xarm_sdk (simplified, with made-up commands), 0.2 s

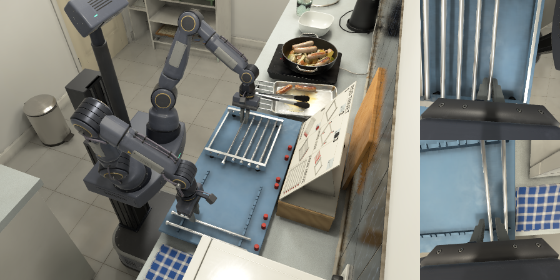R 409 -264 115, 7 0 -100, 0 -100 0, 24. L 415 265 98, -1 -21 -98, -100 1 0, 9. Base. Camera 744 -814 1164, -29 62 -73, 92 38 -5
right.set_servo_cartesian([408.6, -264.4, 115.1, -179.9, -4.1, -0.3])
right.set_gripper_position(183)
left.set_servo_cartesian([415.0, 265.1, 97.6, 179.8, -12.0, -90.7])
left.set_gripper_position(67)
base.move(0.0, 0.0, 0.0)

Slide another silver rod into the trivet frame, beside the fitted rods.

right.set_servo_cartesian([419.5, -264.0, 106.0, -179.9, -4.1, -0.2])
left.set_servo_cartesian([415.1, 267.8, 98.0, 179.8, -12.1, -90.7])
left.set_gripper_position(0)
base.move(0.1, -0.1, 0.0)
